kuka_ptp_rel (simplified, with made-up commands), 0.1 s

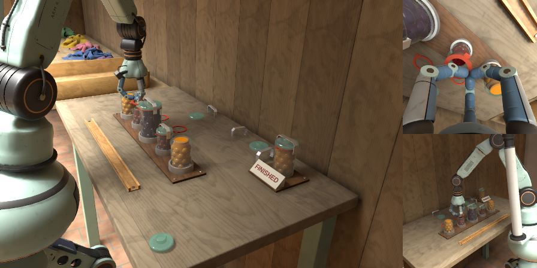R joints -37 15 116 -7 40 -56, 318 259 102, 0 3 -100, -14 99 3, 4, tips 0 -12 132, 8 5 132, -8 5 132. Torso joints 216. Base. Camera -39 -840 491, 45 79 -42, 87 -49 2

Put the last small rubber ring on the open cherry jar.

PTP_REL {A1 0.28, A2 0.12, A3 0.34, A4 0.23, A5 -0.77, A6 -0.16}
GRIP(0.0)
